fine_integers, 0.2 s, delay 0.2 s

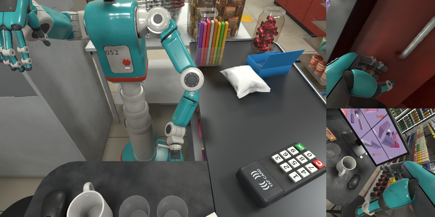R 415 -35 1201, 0 0 -100, 100 0 0, 63, tips 10 -8 81, 14 69 82, 3 70 83, -8 70 80, -19 69 68. L 407 193 705, 56 0 -83, -83 -1 -56, 20, tips 10 -18 83, 14 -44 83, 2 -52 84, -8 -45 80, -18 -45 73. Camera 700 192 1359, -69 -5 -72, -2 100 -4
41510,-3453,120138,-22209,-22207,67,6340,983,-762,8133,1394,6942,8211,260,6984,8272,-829,7006,8028,-1858,6864,6761,40710,19331,70539,-18989,18746,-5848,1983,1002,-1817,8251,1383,-4410,8316,239,-5171,8442,-831,-4466,8043,-1850,-4539,7273

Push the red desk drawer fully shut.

41368,-3407,120194,-22206,-22213,65,6340,982,-761,8133,1394,6941,8211,259,6984,8273,-830,7005,8029,-1858,6863,6762,34935,19344,72916,-18985,18764,-5842,4702,1002,-250,8230,1380,-5887,8293,239,-5971,8242,-831,-5923,8075,-1850,-6039,7173
